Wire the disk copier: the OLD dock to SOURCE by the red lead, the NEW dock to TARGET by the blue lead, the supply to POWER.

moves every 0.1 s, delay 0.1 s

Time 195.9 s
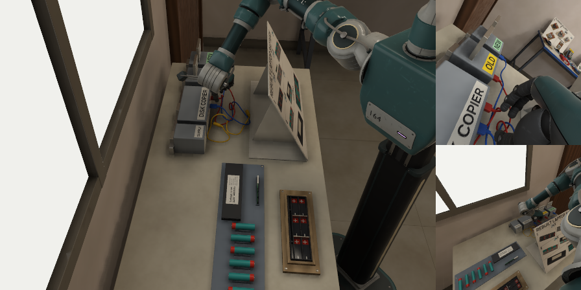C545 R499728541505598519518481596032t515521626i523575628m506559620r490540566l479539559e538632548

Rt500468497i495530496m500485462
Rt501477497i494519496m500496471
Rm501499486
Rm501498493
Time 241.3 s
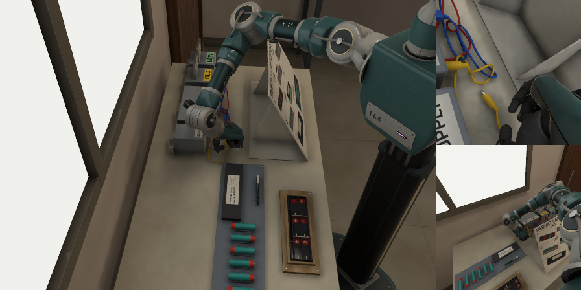C545 R507747495500600500583500556010t518529607i518564608m506544574r490541565l478540559e524658534

Rl501499501
hold
hold
R501500501500503500500
R501502503500507500500
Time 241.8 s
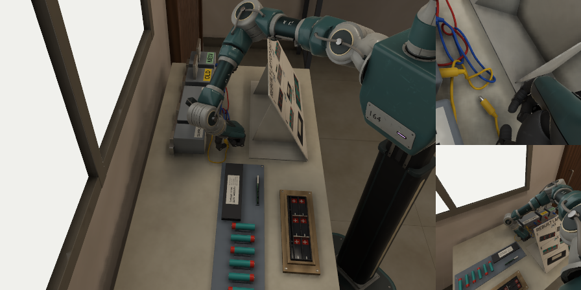C545 R508747496500600500584500555010t518530607i518564608m506544574r490540566l479539560e525656536

R500503505500509500500
R500503505500510500500
R501503504500510500500
R501504503500509500500
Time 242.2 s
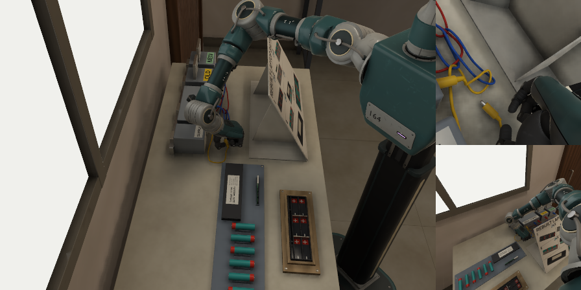C545 R508749498500600500591500542010t518530607i518564608m506544574r490540566l479539560e525655537

R501504503500508500500
R500504503500508500500
R501503503500507500500
R501504503500506500500
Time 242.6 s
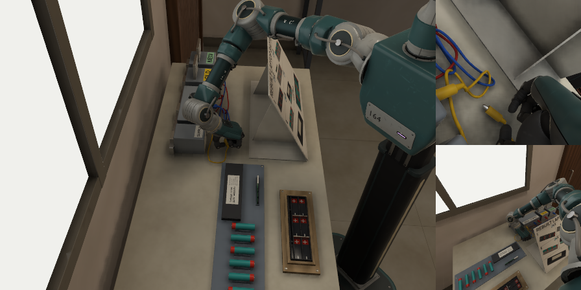C545 R507750500500600500595500531010t518530607i518564608m506544574r490540566l479539560e526655537

R501504502500504500500
R501504501500503500500
R501504500
R501504500500501500500
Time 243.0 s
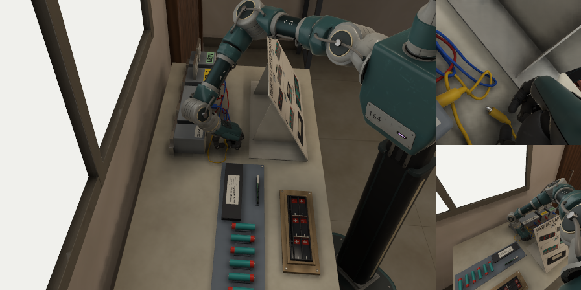C545 R507752500500600500596500527010t518530607i518564608m506544574r490540566l479539560e526655537

R502504500
R502504500
R501505500
R501505500
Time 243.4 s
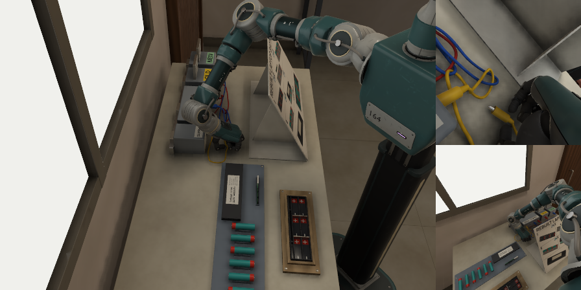C545 R507754500501600500596499526009t518530606i518564607m506544574r490540566l479539560e526656536

R501499500
hold
hold
hold
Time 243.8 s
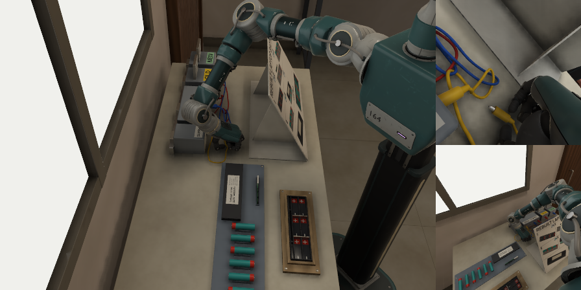C545 R507754501501600500596499527010t518530606i518564608m506544574r490540566l479539560e526656537

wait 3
R501500499t500503500i500497500
Rt500505500i500495500
hold
Ri501495500
Ri501495500
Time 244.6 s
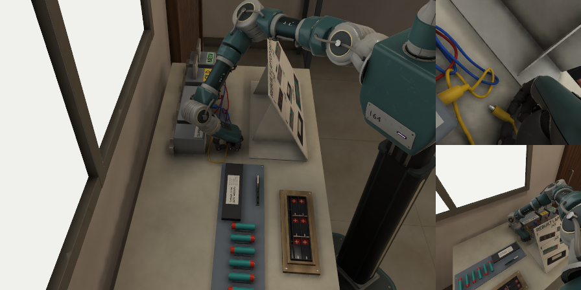C545 R507754500501600500596499527002t518534606i518559608m506544574r490540566l479539560e526656536

Rt500502500i501495500
Rt500499499i500500499
Rt500501498i500498498m500500499r500500498l500500499
Rt501506497i501494497m500500497r500500497l500500497
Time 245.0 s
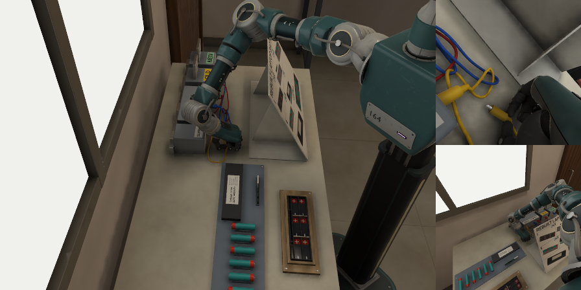C545 R507754500501600500596499527001t517535606i519556607m506544574r490540566l479539560e526656536

Rl501500497
Rt501504499i501496499m500500497r500500497
R502498500t500505498i500496498m500500497r500500497l501501497
R502495500m500500497
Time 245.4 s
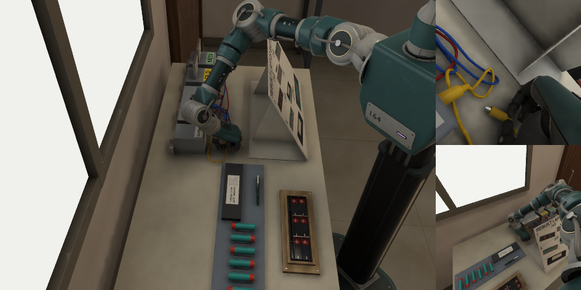C545 R507754500501600500596499527000t518537605i519554607m506544570r490540562l479539556e526656537

R501490500i501495498m500500497r500500497l500500498
R501485499t501505498m500500497r500501497l500500498
R501483499t501506498m500500497l500500498
R501483500i500494497m500500497r500501498l500501498
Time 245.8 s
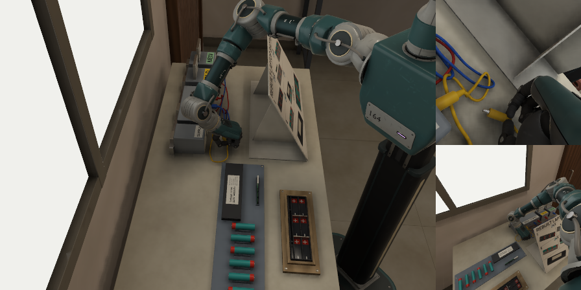C545 R507749500500600500596500527000t517537606i520553607m506544566r490540559l479540553e526653538

R501489500m500500497r500501498
Rt501507497i501494497m500501498l500501499
Rr500501499l500501499
hold
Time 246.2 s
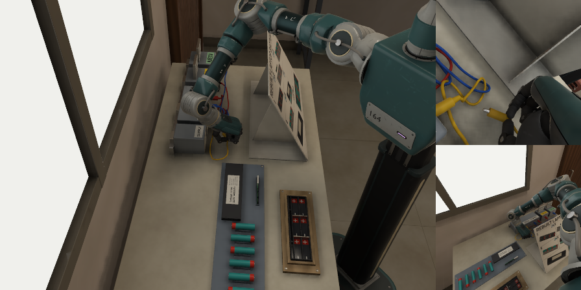C545 R507746501501600500596499527000t517537606i519553607m506545563r490541557l478541551e527651539

R501499499500499500500
R501498498500495500500i501493497r499501499
R500497497500489501500
R499496496501483501500
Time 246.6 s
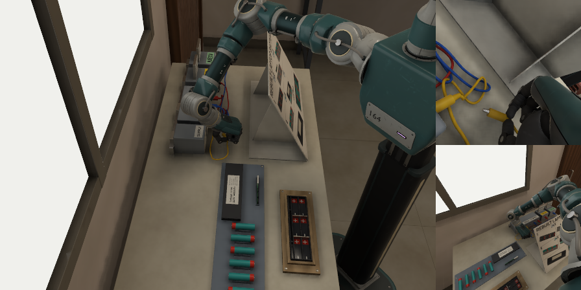C545 R507746500500600500594500534000t517537606i519553608m506545563r490542556l478541551e526652538

R499495496501479501500
R499495495501477501500
R499495495501477502500
R499495495501476502500
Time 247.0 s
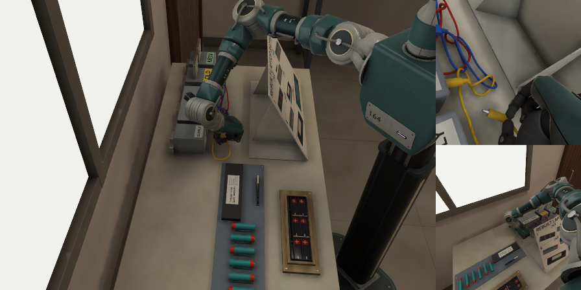C545 R506744498498600501579501561000t517537606i519553608m506545563r489542556l478542551e525654537

R499495496501476501500
R499496497501477501500
R499497498500479501500
R498498500500481501500
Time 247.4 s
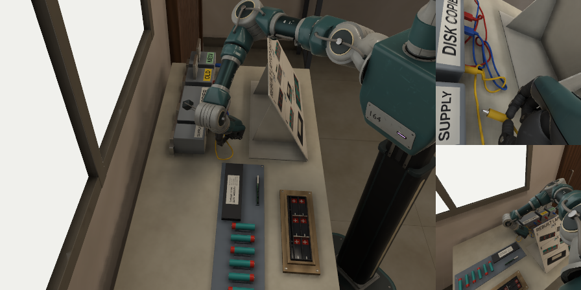C545 R505742497496600501555501583000t517537606i519553608m506545563r489542556l478542551e525655536

R497498503500482501500
R497499505500482500500
R497500506500483500500
R497501505501486501500
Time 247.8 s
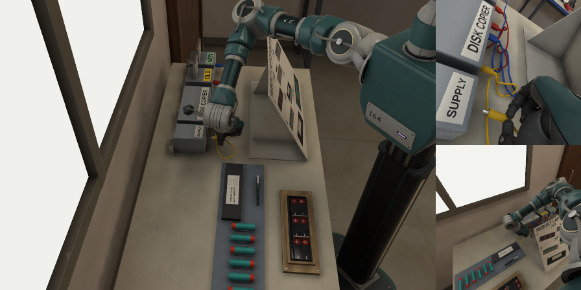C545 R503742499496600500532501595000t517537606i519553608m506545563r489542556l478542551e526654537

R498501504500490501500
R500500502500494500500
hold
hold
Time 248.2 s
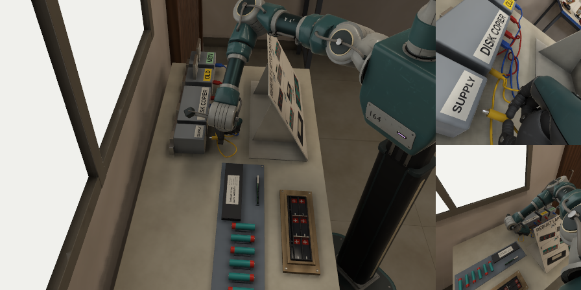C545 R503742500496600500523501597000t517537606i519553608m506545563r489542556l478542551e526653538

hold
R498504500500501500500
R495508501500502500500
R495507501
R497503501
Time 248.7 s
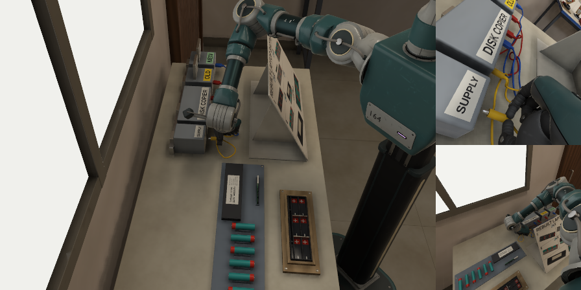C545 R501744500496600500524501597000t517537606i519553608m506545563r489542556l478542551e526654537

R498500500
R498499500
R498499500
R498499500
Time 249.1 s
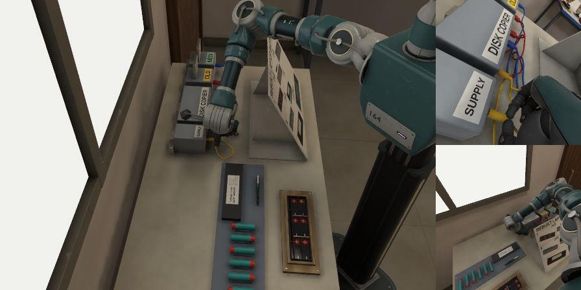C545 R500745500496600500524501597000t517537606i519553608m506545563r489542556l478542551e525655537

R498499500
R497499500
R496500500
R495500500
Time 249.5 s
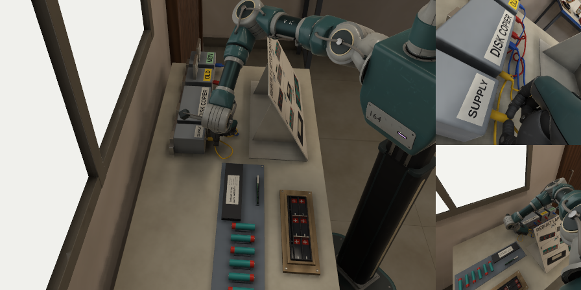C545 R499745501496600500524501597000t516537606i519553608m506545563r489542556l478542551e525655536

R495499500
R494499500
hold
hold
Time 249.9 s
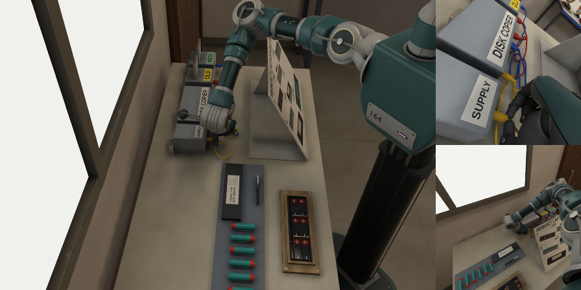C545 R498745501496600500524501597000t515538606i519553608m506545563r489542556l478542551e525655536

hold
R493499498t504511495i502490494
R490499497500501500500t504512494i503489493
R489499497i502488492
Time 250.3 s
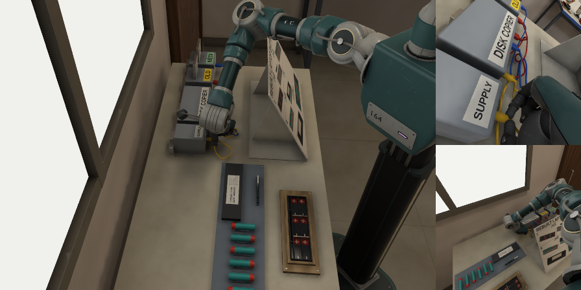C545 R497745500497600500525501597000t514539606i519554609m506545563r489542556l478542551e525656536

R487499498500501501500i503487492
R489499498500502501500
R487499498
hold
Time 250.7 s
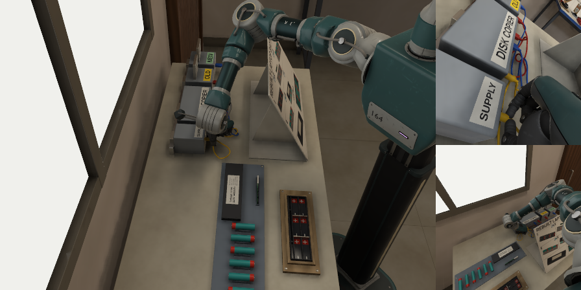C545 R496745500497600501527500596000t514539606i519554609m506545563r489542556l478542551e524657535

R488499498
hold
R489499498
R493499499
R497499499499499501500
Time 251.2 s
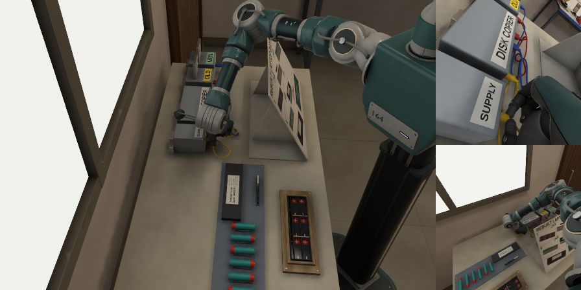C545 R496745500497600500527501596000t514540606i519554609m506545563r489542556l478542551e524657535

R501499500500498501500
R504499500500497500500
R505499500
R506499499
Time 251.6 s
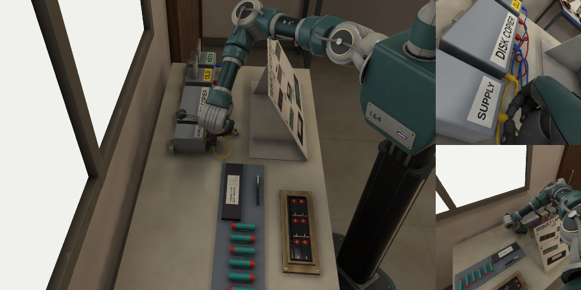C545 R497745500496600500524501597000t516539606i519553608m506545563r489542556l478542551e525655536

hold
R505500500
hold
hold
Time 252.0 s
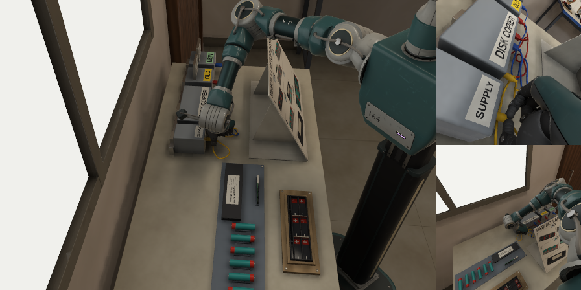C545 R497745500496600500524501597000t517538607i519553608m506545563r489542556l478542551e525655536

hold
R502499500500500500500
hold
hold
hold
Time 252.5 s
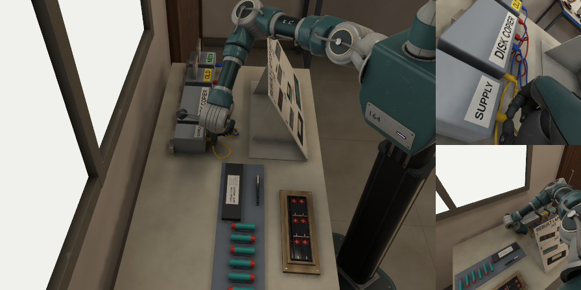C545 R497745500496600500524501597000t517538607i519553608m506545563r489542556l478542551e525655536

R501499500
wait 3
Rt503513492
Rt502511494i502491494m500500501r500500501l500500501
Rt502503498i501499497m500500502r500499504l500500503
Rt501495499i499508499m500499506r501498508l501498507
Rt501493501i499510500m500499510r500499505
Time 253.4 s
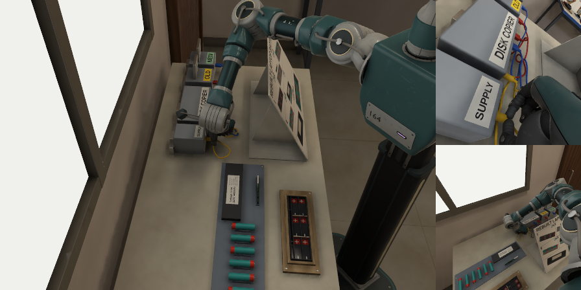C545 R497745501496600500524501597000t516538607i519553608m506545564r490542558l478541552e525655536

Rt501492502i498510501m500499508
Rt500495500i499504500m500500505r500500502l500499502
Rt500499499l500500502
Ri500499500r500500502
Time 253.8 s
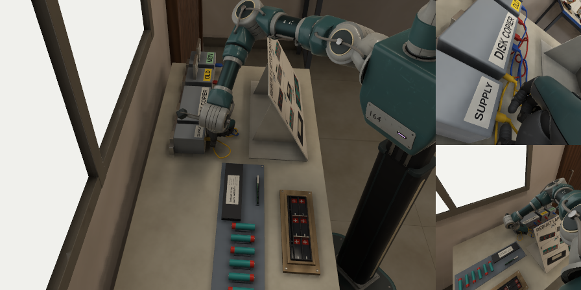C545 R497745501496600500524501597009t517530607i518564608m507543574r490541564l478539559e525655536

R503494499r500500502
R505486499
R506476500
R505470500t500499500i500501500
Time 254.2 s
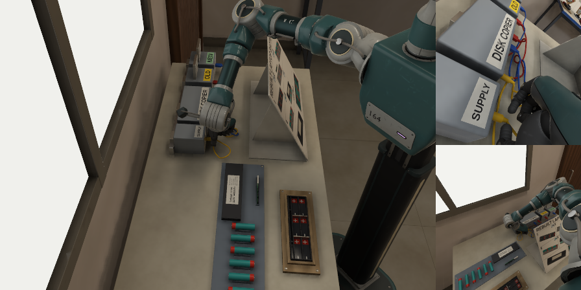C545 R498741501496600500524501597008t517531606i518563608m507543574r490541566l478539560e526652538

R505466499t499494500i499506500
R506464499t499489501i499512500
R508461499t498485504i498515503
R510458499t497484511i498517511
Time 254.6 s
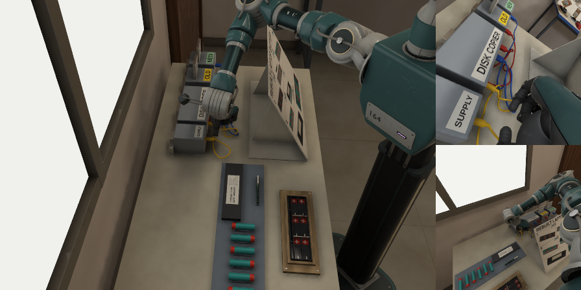C545 R500729500496600500524501597017t517525606i517569608m507544574r490541566l478539560e528646540

R511457499t499485515i499514515
R511458499t500491511
R510466499
R508475499i500500501
